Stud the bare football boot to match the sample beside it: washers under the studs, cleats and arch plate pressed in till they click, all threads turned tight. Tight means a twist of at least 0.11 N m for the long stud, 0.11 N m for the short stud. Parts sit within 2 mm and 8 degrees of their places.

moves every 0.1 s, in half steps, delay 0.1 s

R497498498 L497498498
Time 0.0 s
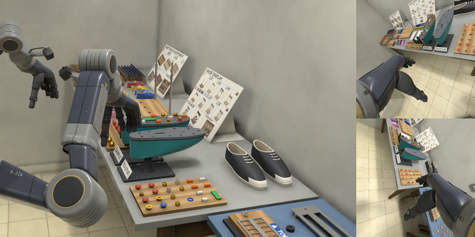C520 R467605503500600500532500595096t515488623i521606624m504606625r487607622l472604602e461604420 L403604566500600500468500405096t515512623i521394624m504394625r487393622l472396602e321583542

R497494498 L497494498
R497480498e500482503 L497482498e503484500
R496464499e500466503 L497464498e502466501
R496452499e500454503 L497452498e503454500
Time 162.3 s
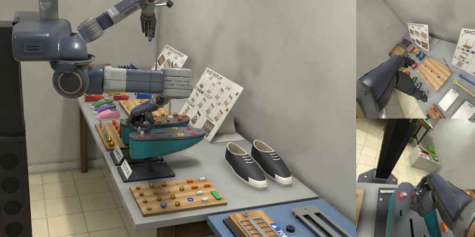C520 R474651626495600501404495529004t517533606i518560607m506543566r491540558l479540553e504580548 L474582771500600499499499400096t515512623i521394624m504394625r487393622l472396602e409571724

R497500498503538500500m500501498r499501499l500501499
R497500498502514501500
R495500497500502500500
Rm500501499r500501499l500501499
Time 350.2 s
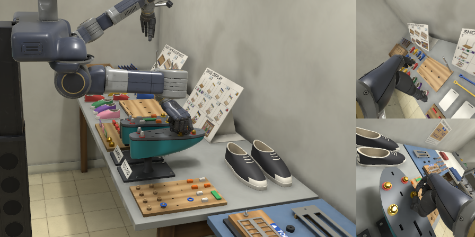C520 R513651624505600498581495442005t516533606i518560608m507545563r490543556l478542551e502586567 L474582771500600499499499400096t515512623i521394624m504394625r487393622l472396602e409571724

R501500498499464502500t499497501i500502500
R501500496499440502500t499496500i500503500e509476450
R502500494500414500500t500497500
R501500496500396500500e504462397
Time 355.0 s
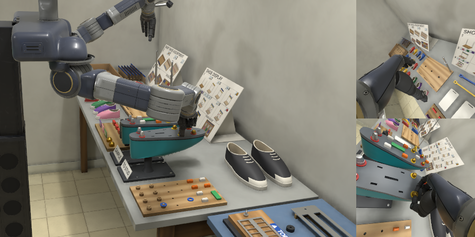C520 R514651625500600505508495600004t517533606i519560608m507543564r490541557l479540552e498585522 L474582771500600499499499400096t515512623i521394624m504394625r487393622l472396602e409571724

R497500498500550500500
R497500498500548500500m500501500r500501499l500501499
R497500498500548500500
R497500498500550500500
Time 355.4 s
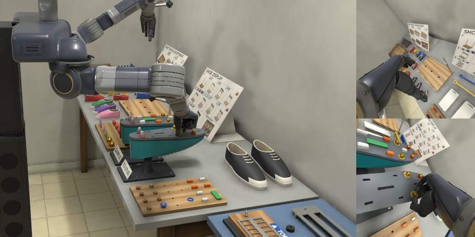C520 R514651625503600505543495590005t517533606i519560608m507545563r490542556l478541552e499573525 L474583771500600499499499400096t515512623i521394624m504394625r487393622l472396602e409571724

R497500498500562500500e513542524
R497500498502584501500e519544553
R498500499502600501500
R498500499500610500500e520542610
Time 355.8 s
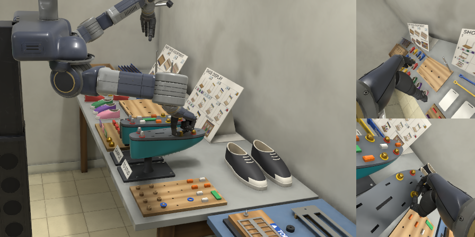C520 R514651624504600504580495560005t517533606i519560608m506545563r490542556l478542551e501581530 L474582771500600500499500400096t515512623i521394624m504394625r487393622l472396602e409571724

R498500499497614500500
R498500499497614500500e502538622
R498500499499606502500e494522609
R498500499497586500500e491492592
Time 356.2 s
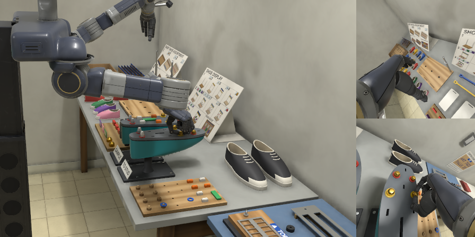C520 R514651624505600500598495483005t516532607i519560608m506545563r490542556l478542551e503589554 L474582771500600499499499400096t515512623i521394624m504394625r487393622l472396602e409571724

R498500499497560500500t504509495r500501500e493474561
R500498497499532502500
hold
hold
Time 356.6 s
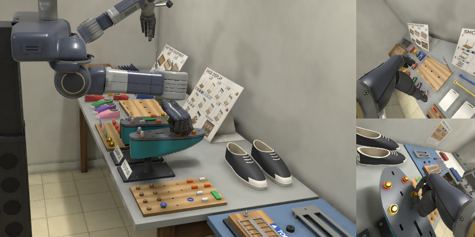C520 R513651624505600498581495441005t516532606i519560608m506545563r490543556l478542551e502587566 L474583771500600499499499400096t515512623i521394624m504394625r487393622l472396602e409571724

R501498498500494500500t502505497i500494497e499492504
R501498498500486500500t500501500i500499500e501478498
R501500498499464502500t500499500i500501500e507462480
R502500497499438502500t500497500i501503500
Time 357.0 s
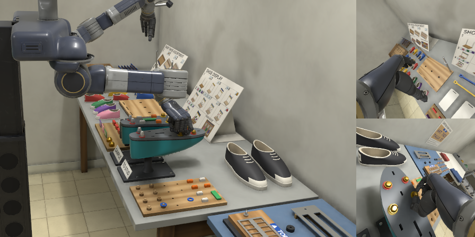C520 R513651624505600498583494445005t517532607i518560608m506545563r490543556l478542551e502585566 L474582771500600499499499400096t515512623i521394624m504394625r487393622l472396602e409571724

R503500495499412502500t500496501i500503499
R502500494499396502500
R499500494500386500500t500498500e495468386
R499500494500386500500t500499499
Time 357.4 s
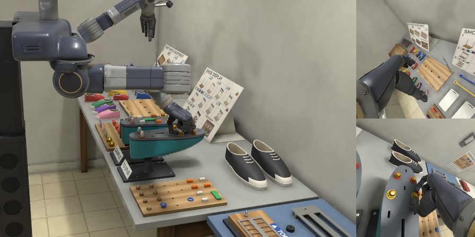C520 R514651625505600500600495502011t517528607i519563608m506545563r490543556l478542551e504578551 L474583771500600499499499400096t515512623i521394624m504394625r487393622l472396602e409571724

R500500497500394500500e480466404
R498500499500404500500t500501499i500501500m500499504r500498503l501498502
R500498500500420500500i499501500m500498507r500497504l500499503e482446470
R500496500502442501500m500498507r500498507l501498506
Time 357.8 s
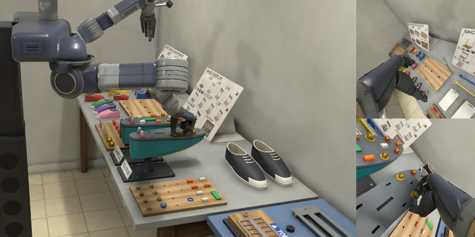C520 R514652625504600503568495573012t517528606i518564608m506545564r490543557l478541551e500570532 L474582771500600499499499400096t515512623i521394624m504394625r487393622l472396602e409571724

R501498498502460501500m500500506l500500504
R501498498502466501500t501500500m500500505r500499503l500500502
R501498498503468500500r500500502l500500502e499502494
R501498498501468498500r500500502e505552469
